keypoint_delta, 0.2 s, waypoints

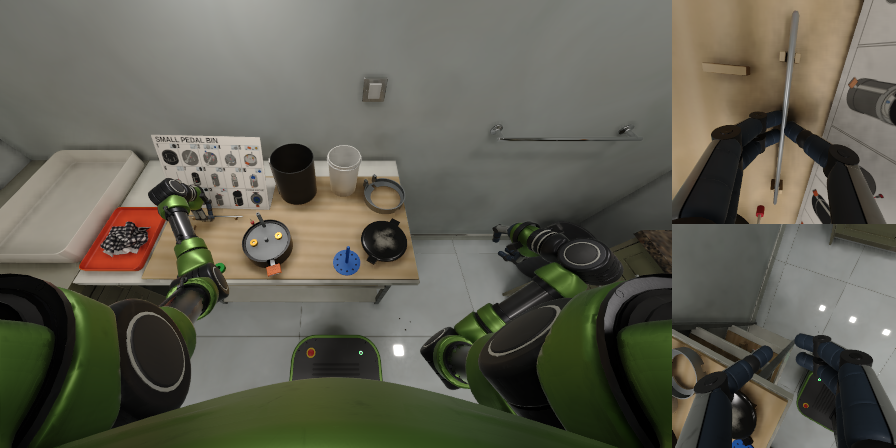R 498 606 301, 15 94 32, 45 22 -87, 24, tips 0 -21 145, 12 20 146, -12 20 146. L -521 765 518, 0 100 0, 0 0 100, 0, tips 0 8 144, 12 -9 146, -12 -9 146. Base. Head 0 58. Camera 1643, 0 85 53, 100 0 0

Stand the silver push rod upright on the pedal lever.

R500500500498499504502501496t500500500i500500500m500500500 L501480501498500498498500498t500481490i500517492m500517492 B500500500
